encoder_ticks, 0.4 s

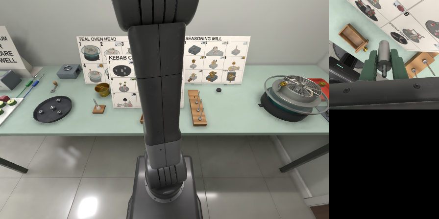R joints -12 17 91 0 72 -34, 470 20 1096, 0 0 -100, 72 -70 0, 21. Torso joints 469. Base. Head 0 50. Camera -92 -1 1506, 64 0 -77, 0 -100 0
1911,2239,3081,2048,2871,1665,21,469,0,0,2048,2047,2617

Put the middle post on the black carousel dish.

1910,2238,3081,2048,2872,1665,0,469,-3,125,2049,2047,2617
